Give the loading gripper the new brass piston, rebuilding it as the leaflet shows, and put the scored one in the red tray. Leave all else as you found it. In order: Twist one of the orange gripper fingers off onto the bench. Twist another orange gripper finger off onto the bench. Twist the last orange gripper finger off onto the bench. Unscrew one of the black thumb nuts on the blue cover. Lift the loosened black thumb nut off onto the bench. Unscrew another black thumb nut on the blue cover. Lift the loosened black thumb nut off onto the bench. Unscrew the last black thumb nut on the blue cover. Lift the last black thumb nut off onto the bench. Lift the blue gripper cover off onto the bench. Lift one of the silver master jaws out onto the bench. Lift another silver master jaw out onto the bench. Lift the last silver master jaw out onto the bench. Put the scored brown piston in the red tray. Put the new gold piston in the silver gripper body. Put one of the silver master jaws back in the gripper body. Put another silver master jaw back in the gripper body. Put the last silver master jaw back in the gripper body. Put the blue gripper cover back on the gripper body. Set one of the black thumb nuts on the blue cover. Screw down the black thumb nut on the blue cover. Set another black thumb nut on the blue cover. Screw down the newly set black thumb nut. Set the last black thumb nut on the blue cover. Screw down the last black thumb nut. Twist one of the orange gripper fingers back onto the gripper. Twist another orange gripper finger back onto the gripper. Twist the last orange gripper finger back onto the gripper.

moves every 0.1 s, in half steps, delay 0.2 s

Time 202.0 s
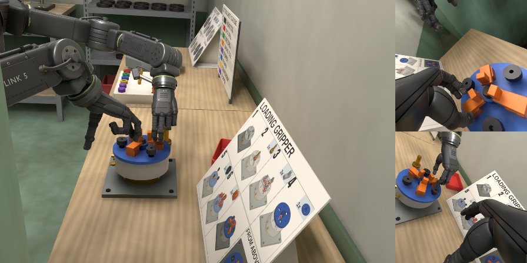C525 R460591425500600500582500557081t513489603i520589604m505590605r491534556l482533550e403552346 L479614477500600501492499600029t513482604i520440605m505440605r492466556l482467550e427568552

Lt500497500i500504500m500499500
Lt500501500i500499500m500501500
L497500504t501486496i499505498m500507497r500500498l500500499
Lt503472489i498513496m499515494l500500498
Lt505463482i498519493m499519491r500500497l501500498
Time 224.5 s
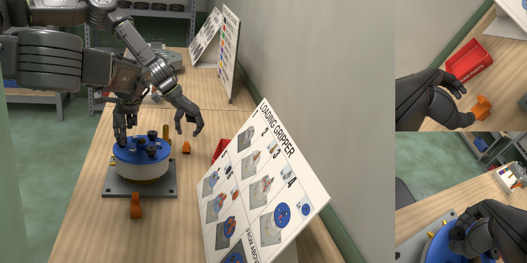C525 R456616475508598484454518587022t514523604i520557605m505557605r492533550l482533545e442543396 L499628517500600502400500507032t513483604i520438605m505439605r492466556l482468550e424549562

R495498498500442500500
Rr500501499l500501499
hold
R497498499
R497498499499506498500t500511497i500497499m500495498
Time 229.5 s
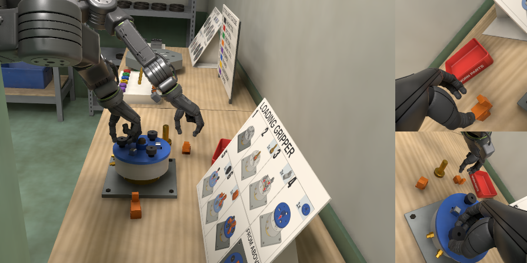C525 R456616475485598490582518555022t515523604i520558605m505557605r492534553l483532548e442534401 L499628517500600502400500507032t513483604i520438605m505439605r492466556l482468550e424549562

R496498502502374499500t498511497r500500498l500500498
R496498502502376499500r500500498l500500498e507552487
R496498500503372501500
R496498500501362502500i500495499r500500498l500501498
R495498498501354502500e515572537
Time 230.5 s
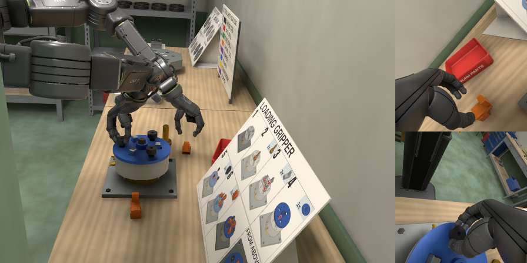C525 R456616475515599492416517551022t514523604i520558605m505557605r492534548l482534543e444549404 L499628517500600502400500507032t513483604i520438605m505439605r492466556l482468550e424549562

R497498499r499501499l500501499
hold
hold
R498498501499550498500t499506498i500497499m500497499e497486481
R498498501499598498500t499500500i500499500m500499500r501499501l500499501
R500498500499636498500t500499500i500501500m500501500e488454447
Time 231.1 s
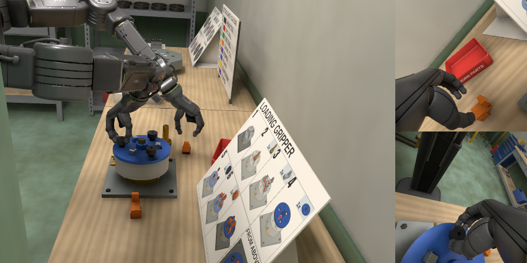C525 R456616476514599491417517553022t514523604i520557605m505557605r491535547l482535542e444549404 L499628517500600502400500507032t513483604i520438605m505439605r492466556l482468550e424549562

R500498500502644499500t500499500i499502500m500502500
R503498501503640501500t501499500i499502500m500502500
R501498502503632501500e487408505
R499498498503624501500e490428516
R496498497503620501500e496476502
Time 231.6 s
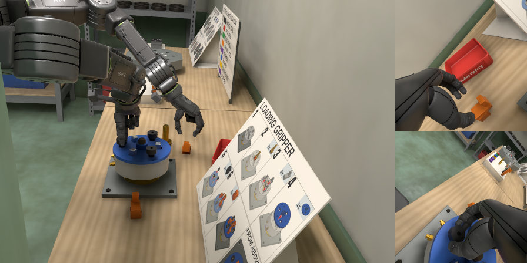C525 R457616475502598482492518598027t514521604i519560605m505560605r492534548l482534543e442540396 L499628517500600502400500507032t513483604i520438605m505439605r492466556l482468550e424549562

R497498499503622501500i500499500
R501498497502632499500t500499500r500500501l501500501
R503498496501642497500t499503500i501498500m500497500r499499507l501499507
R501498497499648498500i501497500m500496500e514522549
R499498498499626498500t499500500i500501500m501500500l500499505e511504560
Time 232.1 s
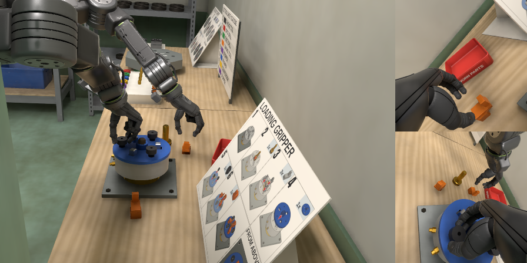C525 R456616475486598489574518565027t514520604i519560605m505560605r492534549l482534544e441533397 L499628517500600502400500507032t513483604i520438605m505439605r492466556l482468550e424549562

R498498501499542498500t501505499i499499500m500499499l500500501
R498498501499448498500t502512497i499497499m500497498r500501498l500500498e494484485
R498498501499382498500t502515496i499494499m500494498r500500497
R497498499499358498500t501513496e488478459
R497498499502360499500t499514496i500494499m500494498r500500498l501500498
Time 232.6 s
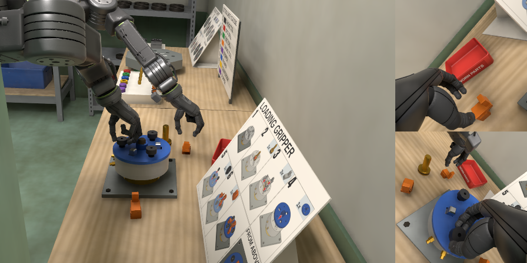C525 R456616476483598495593518532023t514522604i519557605m505558604r491534554l482533549e442534403 L499628517500600502400500507032t513483604i520438605m505439605r492466556l482468550e424549562

R497498499502368499500t498513497r500500498
R498498501502374499500t498512497r500500498l501501498
R500498500502376499500r500500498l500500498e506546486
R497498499503372501500t498513496r500500498
R497498499503364501500i499495499m500494499r500501498l500500498
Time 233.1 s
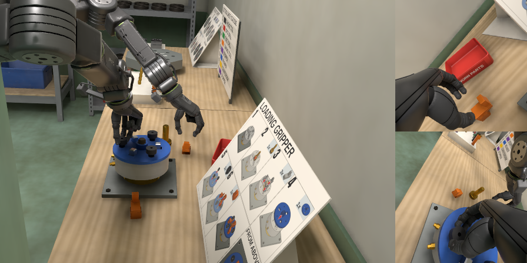C525 R456616476498598482514519597022t514523604i520557605m505557604r492533550l482534546e441534396 L498628517500600502400500507032t513483604i520438605m505439605r492466556l482468550e424549562

R497498499501356502500e514580527
R496498497501352502500e514558553
R497498499502386504500t498507498i499496499m500496499
R498500501501476502500t500501500i500499500m500499500r500499500l500500501
R499498503500568500500t500499500i500501500m500500499e494480476
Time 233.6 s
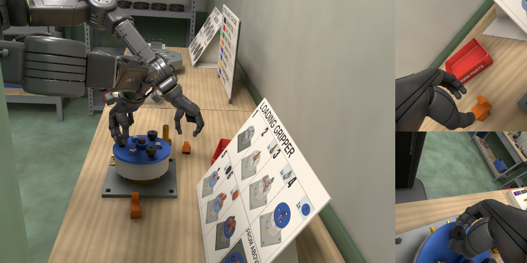C525 R456616475513598487431518570022t514524604i520558605m505558605r492534549l482534544e443546399 L499628517500600502400500507032t513483604i520438605m505439605r492466556l482468550e424549562

R500500500500626500500t500499500m500502500
R500498500501642502500t500498500i500502500e487430466
R500496500503636501500m500502500
R498496501503626501500
R497498499503620501500m500500499e491444509
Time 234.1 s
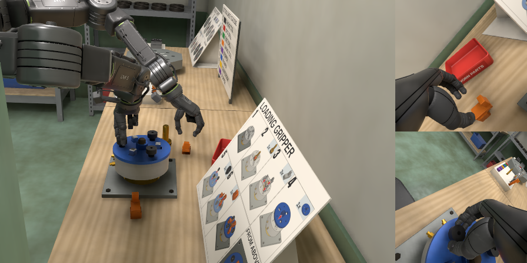C525 R457616475503598482488518598027t514521604i520561605m505560605r492533549l482534545e442538396 L499628517500600502400500507032t513483604i520438605m505439605r492466556l482468550e424549562

R497498499503618501500t500498500i500499500m500499500r500500501l500500501e498494501
R499498498502624499500
R501498497502634499500t499498500m500500501r500500502
R503498496502642499500t498504500i500496500m500497501r500500506l501499505
R501498497499648498500i500495500m500496500e514520553
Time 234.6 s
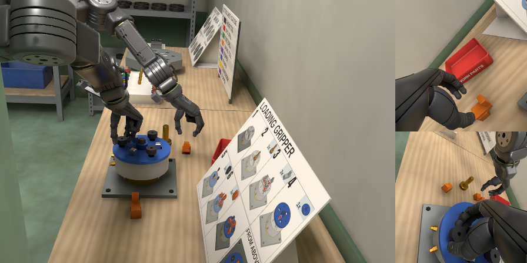C525 R456616475488598486562518576028t514519604i520560605m505560605r492533550l482534545e441532397 L499628517500600502400500507032t513483604i520438605m505439605r492466556l482468550e424549562

R499498498499612498500t499502500i500498500m500498500e510504558
R498498501499522498500t501504499i499499499m500499499r500501501l500500501e500486522
R496498502499432498500t503511497i499497498m500497498r500500498l500500498
R496498500499374498500t503515496i499494498m500495498e488482456
R496498497500358500500t502514496r500500497l501500498
